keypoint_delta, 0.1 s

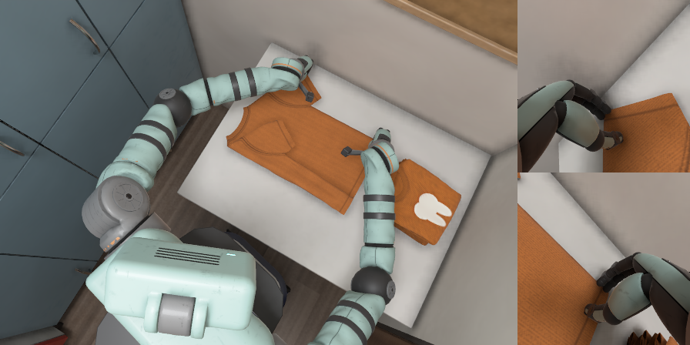R 321 1129 346, 0 100 0, 50 0 86, 30, tips 13 18 104, 18 60 105, 3 61 105. L 125 1128 555, 0 100 1, -50 1 -86, 30, tips 13 -18 105, 18 -60 105, 4 -60 105. Base. Camera 1146, 0 97 23, 100 0 0

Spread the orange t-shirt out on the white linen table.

R499504500499501496503501504t500500500i500500500m500499500 L499503499499501497503501505t500500500i500500500m500500500 B500500500
